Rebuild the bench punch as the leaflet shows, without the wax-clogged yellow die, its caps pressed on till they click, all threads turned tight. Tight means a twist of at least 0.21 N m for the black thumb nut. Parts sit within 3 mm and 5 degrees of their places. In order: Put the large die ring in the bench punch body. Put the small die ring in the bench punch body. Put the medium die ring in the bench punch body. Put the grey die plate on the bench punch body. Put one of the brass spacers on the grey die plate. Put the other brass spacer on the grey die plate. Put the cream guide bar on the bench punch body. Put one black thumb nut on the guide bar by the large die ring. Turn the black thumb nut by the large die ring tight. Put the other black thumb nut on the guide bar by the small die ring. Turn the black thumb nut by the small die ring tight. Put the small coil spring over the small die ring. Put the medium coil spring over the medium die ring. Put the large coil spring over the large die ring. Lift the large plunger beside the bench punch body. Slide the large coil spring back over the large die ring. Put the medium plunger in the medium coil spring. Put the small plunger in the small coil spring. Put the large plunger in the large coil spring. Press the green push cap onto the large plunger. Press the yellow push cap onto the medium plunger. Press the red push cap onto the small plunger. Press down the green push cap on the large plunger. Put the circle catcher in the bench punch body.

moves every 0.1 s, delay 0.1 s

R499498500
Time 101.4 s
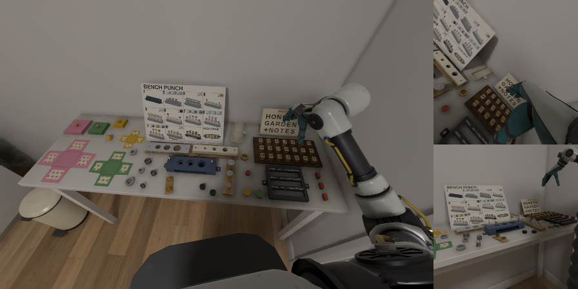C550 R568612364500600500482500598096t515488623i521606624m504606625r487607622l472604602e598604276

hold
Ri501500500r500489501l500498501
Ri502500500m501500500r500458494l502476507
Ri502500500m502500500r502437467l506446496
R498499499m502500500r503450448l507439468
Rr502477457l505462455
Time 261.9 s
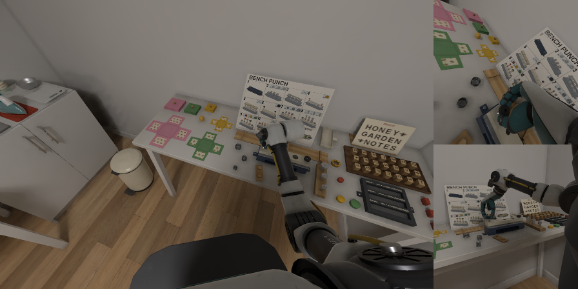C550 R554654382500600500482500598019t514530625i524563625m507566626r490543556l478542551e558624281

hold
hold
R497499498501500497500
R496500497502500495500
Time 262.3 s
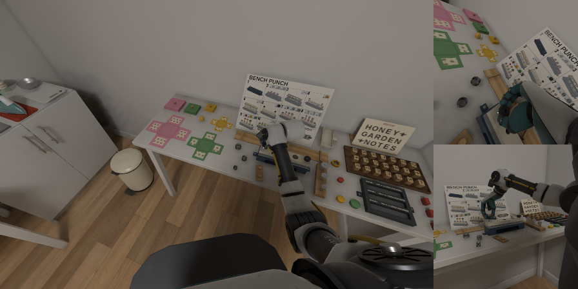C550 R554654382500600500482500598019t514530625i524563625m507566626r490543556l478542551e558624281

R495500496502500495500
R496499497502500496500
R498500498
R499501499
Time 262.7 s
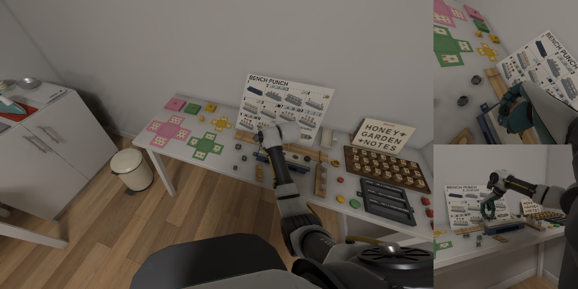C550 R553655381506600503482499598019t514530625i524563625m507566626r490543556l478542551e555625279

R500503499
R499503500
R499502499
hold
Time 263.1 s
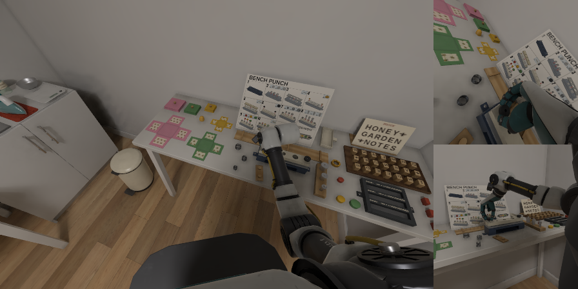C550 R553656381506600503482498598019t514530625i524563625m507566626r490543556l478542551e555626279

hold
hold
R500499500499500502500t502523492i498492498m499486494l500500501
R501500501498500504500t503531487i498488496m499482492
R502501501498500505500
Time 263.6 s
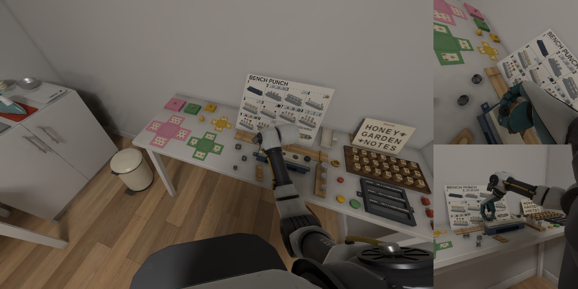C550 R553657381506600502482499598019t514530625i524563625m506566626r490543556l478542551e555626279

R503501501499501504500t503531487i498488496l501500500
R502500501500505502500m499482492
R502499501500512501500
R501499501500528500500
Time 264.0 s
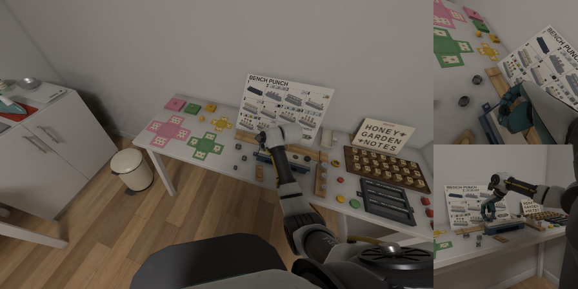C550 R554658382500600500484500599018t516531624i525562625m507565625r490543556l478542551e557625280

R501500501499543500500
R501500500499553499500
R501500500500556499500
R501499499500557498500
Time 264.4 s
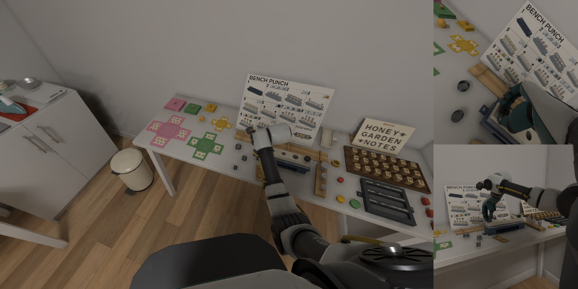C550 R554658382499600500530501595018t516531625i524562625m507565625r490543556l478542551e547626281

R501499499500557499500
R501500499499557499500
R501499498499556499500
R501499498499556499500t500531487m499483493
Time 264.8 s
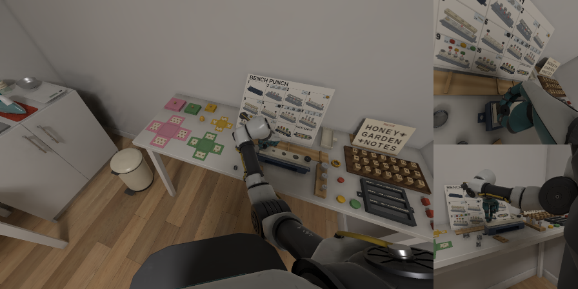C550 R554658382499600500586501551018t516530625i524562625m507565625r490543556l478542551e535621289

R500499497500554499500
R500499497500548499500
R500499497499537500500t500524491i498492497m499487495
R500499497499522500500t500508498i499497499m500495498
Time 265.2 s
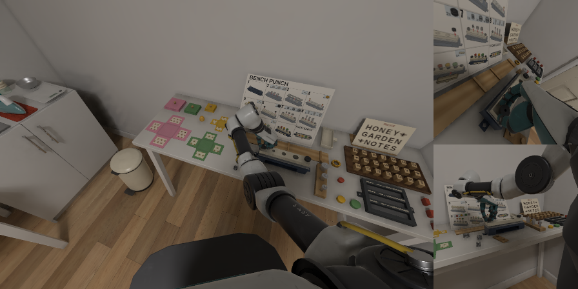C550 R554658382500600501599500485018t516531624i524562625m506565625r490543556l478542551e530607304

R499499496499508500500t500499500i500501500m500501500
R499499496500496500500t501497500i500503500m500503500
R499499497500486501500t500496500i500505500m500505500
R499500498500471501500t499494499i500508500m500507500r500499502l501498502
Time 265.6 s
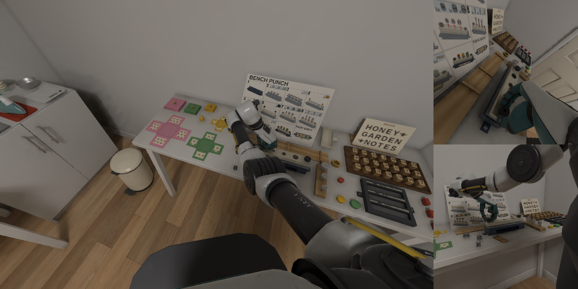C550 R554657382500600500595500468023t516527625i525563625m506567625r490543556l478542551e529602309

R498499499500456500500t498494499i499507500m500503500r500498506l500499503
R499499499500446500500t499497500i499503501r500499504l500498506
R499498498500441499500t499500500
R500498498500439500500t500502500m500499500r500500502l500500503
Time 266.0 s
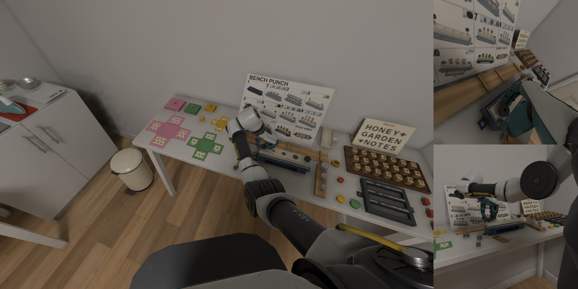C550 R554658382499600500599501516035t515521624i524571625m506572625r490541561l478540555e531615297

R500498499501439500500l500500502
R500498500501439500500r500500502
R499498500501439500500r500500502
R499498499501439500500r500500502l501500501
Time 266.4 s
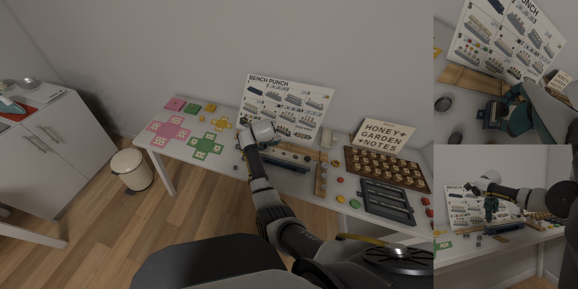C550 R554658382500600499558501581033t515523624i523570626m506571625r490541563l478540558e540625283

R499498499501438501500r500500502
R499498499500439501500
R499497500500440501500r500499501
R499497500500441501500r500499501
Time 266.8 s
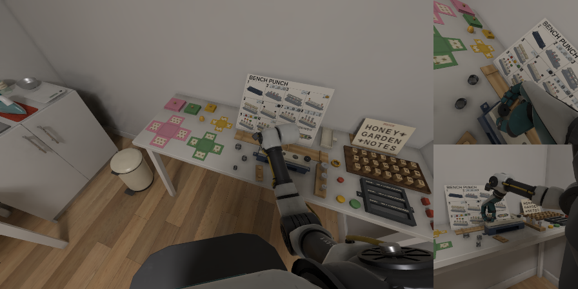C550 R554658382501600500483501599033t515523624i523570626m506571625r490541565l479539559e557625280

R499498500500441502500
R499498499499443502500
R499497500499445501500t500504500i500494500m500495500
R498496499500455501500
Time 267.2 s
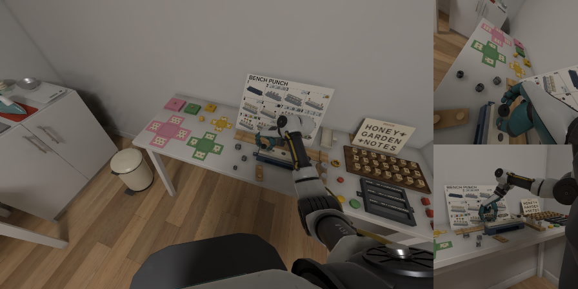C550 R554658382501600500420501560033t515523624i523570626m506571625r490540566l479540559e567616291

R498496499500465501500t500504500i500493499m500495500
R499498498500480501500t500504500i500493499m500495500
Rt500499500i500498500m500495500
R500498498500502500500m500495500
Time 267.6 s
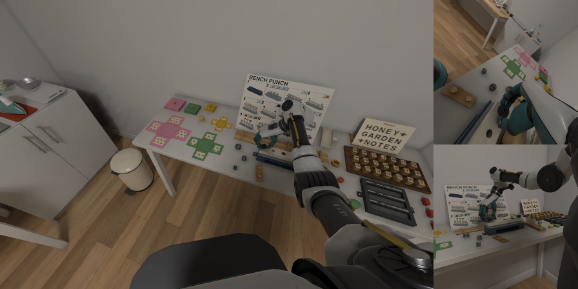C550 R554658382500600500401500516023t515526624i524564626m506565625r490540566l479540559e564606303

R500498498499511500500t500506499i499496499m500498499
R500499499499526500500t501518496i499491497m500494497r500500498l500500498
R500499499500540500500t502527491i498486495m499488494r500500497
R500499498500551499500t504531489i498483494m499485493r500500497l501500497
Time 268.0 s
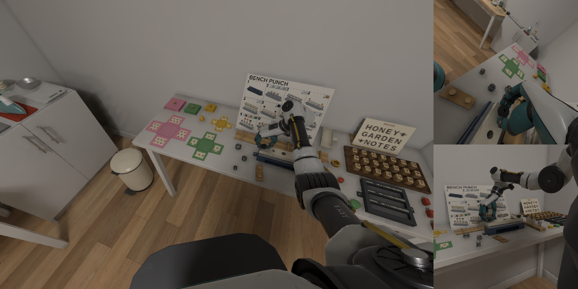C550 R554658382500600499404500527021t515527624i524563626m506563626r490540566l479540559e565608300

R499498498501556500500m499485493r500500497
R499498499500558500500i497483494m500484493r500500497l501500498
R498498499501559500500r500500497l500500498
R498498499500559500500r500500497l500500498
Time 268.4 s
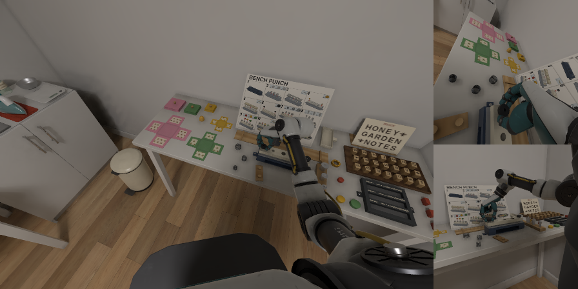C550 R554658382500600499443500582019t515529624i525563625m506563625r490540562l479540556e565620285

R498498498501560499500
R498499499500562499500t504530488r500501497l500501498
R498499499500562499500
R498498499500562499500
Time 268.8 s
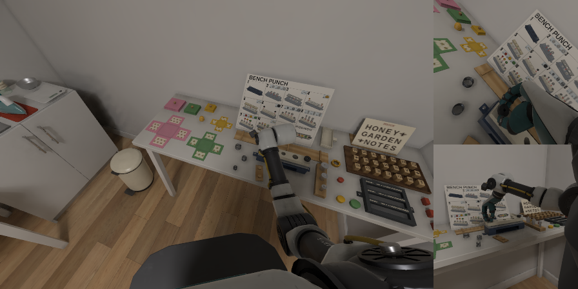C550 R554658382499600500516500599019t515529624i525563625m507563625r491540559l479540553e550626280

R498498499500561499500t505530488m498484493r499501499l500501498
R498498499499561499500
R498498500499561499500
R498498500500560499500r500502499
